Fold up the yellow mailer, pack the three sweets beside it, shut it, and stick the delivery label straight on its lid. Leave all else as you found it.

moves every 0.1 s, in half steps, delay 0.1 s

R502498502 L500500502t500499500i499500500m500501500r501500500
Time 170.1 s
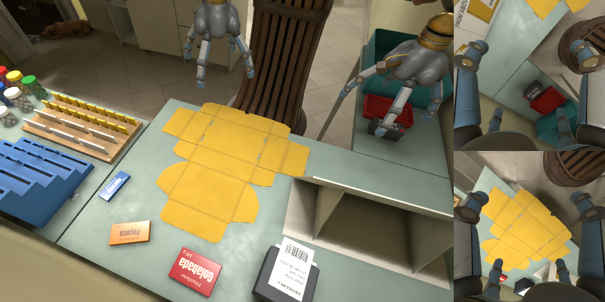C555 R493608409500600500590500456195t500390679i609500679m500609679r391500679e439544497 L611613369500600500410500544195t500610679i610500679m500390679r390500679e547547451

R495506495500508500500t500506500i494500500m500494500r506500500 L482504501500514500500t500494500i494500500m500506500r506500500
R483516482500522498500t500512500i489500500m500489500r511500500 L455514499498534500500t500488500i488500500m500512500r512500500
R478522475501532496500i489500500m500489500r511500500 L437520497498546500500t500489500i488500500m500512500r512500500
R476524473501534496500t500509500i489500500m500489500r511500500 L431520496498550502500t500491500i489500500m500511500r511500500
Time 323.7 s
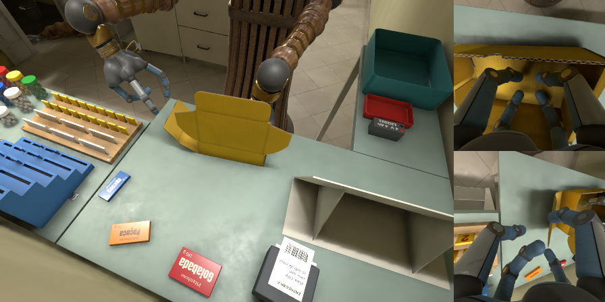C555 R436636394538591483544466417065t500477679i562500679m500562679r520500631e468577492 L515660372480598501584517551040t500529677i531500678m500470678r469500679e583577459

Rr504500488
R504504501r503500490 Lt500519507
R508536499498500492500 L507522508507500502500
R512570498495498485500 L507522508515500500500
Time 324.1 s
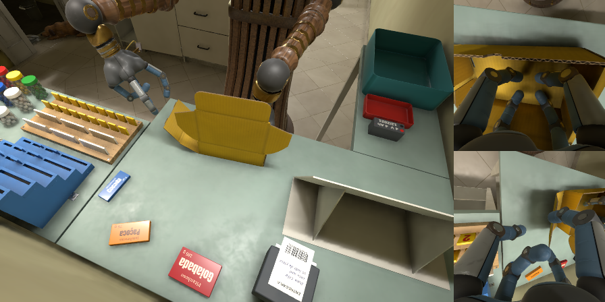C555 R436636394538591483544467417065t500477679i562500679m500562679r525500616e468577492 L515660372480598501584516551039t500529677i531500678m500470678r469500678e582577459

R519570494495500483500r500500499 L507522508518500498500r499500501
R529548493495500483500 L505520509516500499500t500519507
R532516494494500481500 L506520511510500499500
R530492497493500479500 L509520514506500500500r496500503
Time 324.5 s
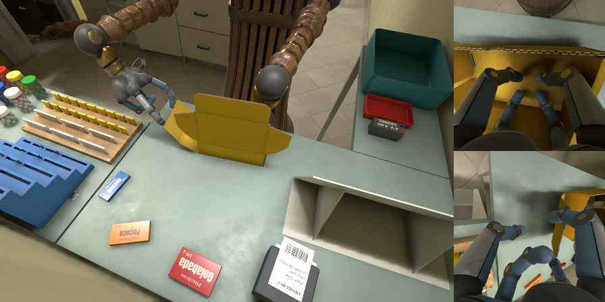C555 R440649392549585481540459418065t500477679i562500679m500562679r526500614e466576490 L515660371482598511585510552041t500530678i531500678m500470678r471501677e578575454

R530484495493500477500 Lr496499503
R534486493495498477500 Lt500517506r495500504
R537492490495498477500 Lr494500504
R544496488493500477500 Lt500514505
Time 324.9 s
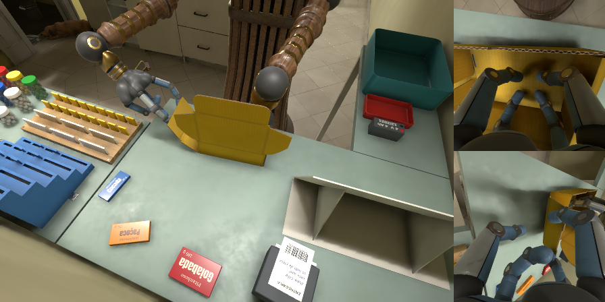C555 R447647391563575478533449421065t500477679i562500679m500562679r526500614e465576489 L515660372483598512585508553043t500532679i531500678m500470678r472500677e578575453

R556502486492500475500 Lt500513505r493501504
R567506485494500475500 Lt500512505r492501504
R574508483495500478500 Lt500512504
R578506481495500485500i501501501 Lt500511504r491500504
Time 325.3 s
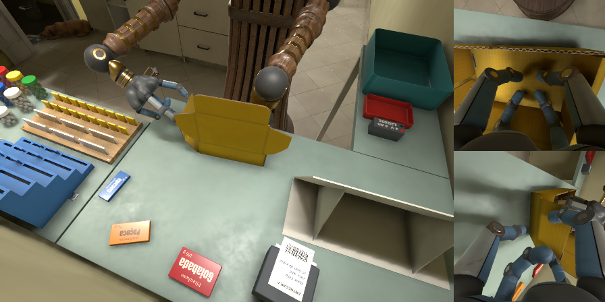C555 R459647388575561475523440423065t500477679i562500679m500562679r526500614e465575487 L515660372483598513585508553044t500533680i531500678m500470678r472500678e578575453

R572502483498500494500i502501501 Lt500510504r490501504
R561498487500500506500
R551496490504500520500 Lt500509503r489501504
R543496490507502527500i502499500 L507522508501500504500t500509503r488501504
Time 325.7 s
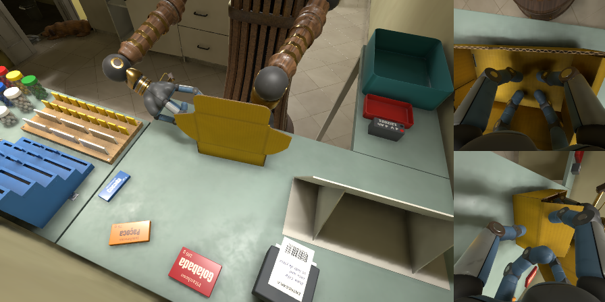C555 R474648384578557474520438424065t500477679i562500679m500562679r526500614e468576489 L515660372483598513585508553043t500533680i531500678m500470678r472500678e578575453

R534500493508502533500i503499501 L506522511496500506500t500508503r488501505
R520502496510502537500i503498501 L506522511489500506500r487501505
R512504498508502537500 L506522511485500507500t500507503
R512506498508502539500i500498500 L505516509486500509500r487502505
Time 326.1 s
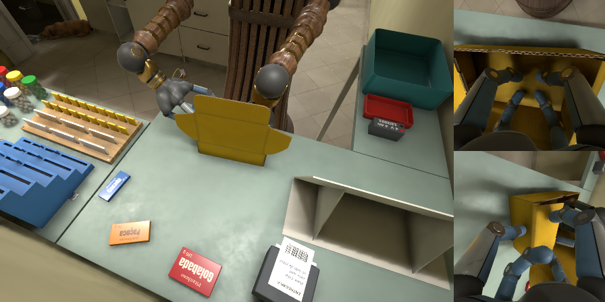C555 R480648383563574478533449420065t500477679i564501679m500562679r526500614e473577494 L515660372482598509585510552043t500532679i531500678m500470678r471499678e579576455

R512510498511502549500i498497499 L504486505490500507500
R513512496515502560500i496497499 L503448501t500508504r489502504
R515514495514504565500i494498499 L510408497501500508500t500500501r499500500
R513512496514504565500i493500499 L524392496501500510500t500494498r508499497
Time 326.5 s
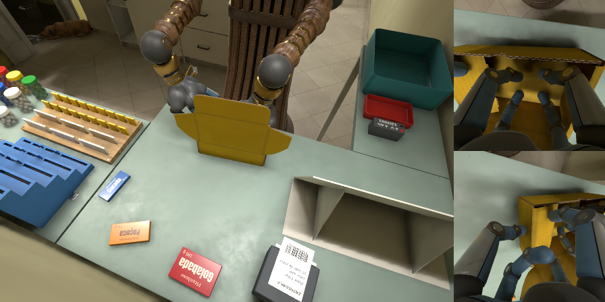C555 R481650382534593486546470416065t500477679i564499679m500562679r526500614e476578495 L516655372480598502584517551049t500538682i531500678m500470678r460501683e584577460

R510512497515502560500t500501500i493502499 L552410492503500510500t500493497r509499496
R506508494513502555500i495503500 L575440484503500510500r507499497
R504506494511502547500i499503501 L580476481
R503504495509502541500t500502499i503502502 L570502484
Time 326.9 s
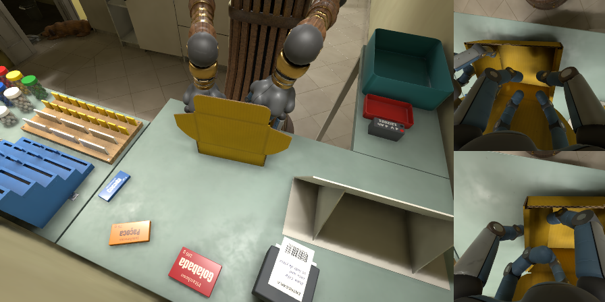C555 R482653381491600496551501414065t500477679i558500678m500562679r526500614e479576488 L525637370473596503583522551043t500532679i531500678m500470678r467500679e588578463

R503504497507500534500i507500502 L541516491t500499500r501500500
R502504499504500526500t500502499i509497502 L515518500
R501504502505500522500
R501502504504500518500 L499502503
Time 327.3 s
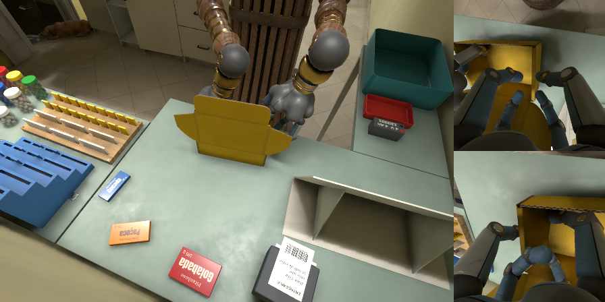C555 R482654380467594502548518414065t500478679i564503680m500562679r526500614e481575480 L535639367472596503583523551042t500531679i531500678m500470678r468500679e589578463

R501500502501500510500
R501500502501500504500
hold
hold
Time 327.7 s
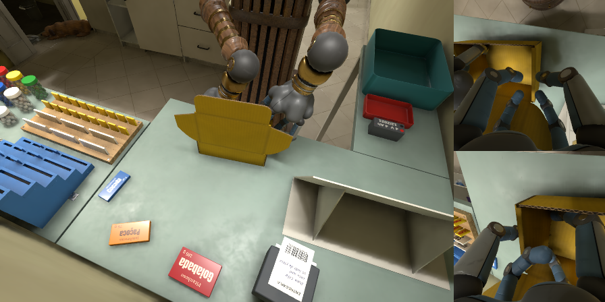C555 R482654380459591504546524414064t500478679i568501681m500562679r526500614e482574477 L535639367472596503583522551042t500531679i531500678m500470678r469500679e589578463

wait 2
R497500505
hold
L499500503
Rt500499500i493498498
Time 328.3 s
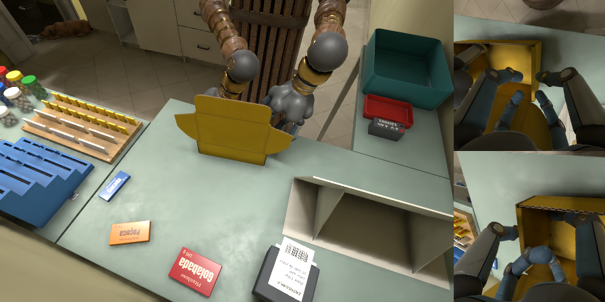C555 R482654381459591504546524414064t500479679i568501681m500562679r526500614e482574478 L535639367472596503583522552042t500531679i531500678m500470678r469500679e589578463

Rt500498501i492497498
Rt500497501i485498498m500491500
Ri494499502m500494502
Rt500500499m500494502
Rt500502499i499500502m500494502
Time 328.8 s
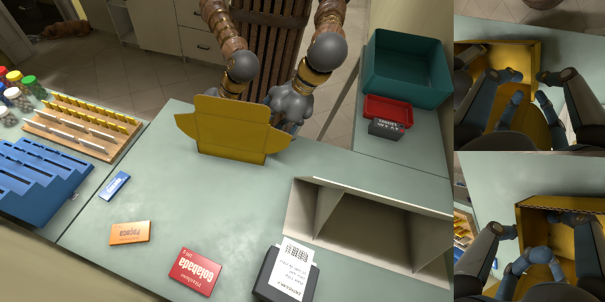C555 R482654381459591504546524414062t500476680i560500680m500557679r526500614e482574477 L535639367472596503583522552042t500531679i531500678m500470678r469500679e589578463

Rt500505498m500494502
Rt500506499m500494502
Rt500507499m500494502
Rm500494502
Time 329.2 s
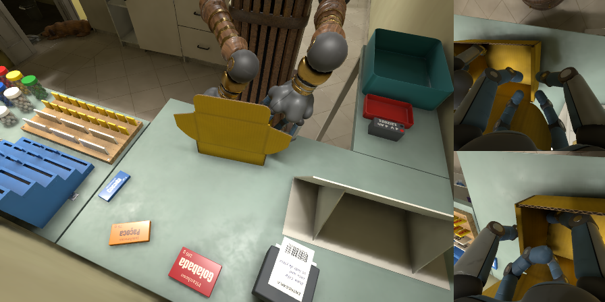C555 R482654381459591504546524415056t500478679i559500682m500554682r526500614e482574478 L535639367472596503583522551042t500531679i531500678m500470678r469500679e589578463

hold
hold
hold
hold
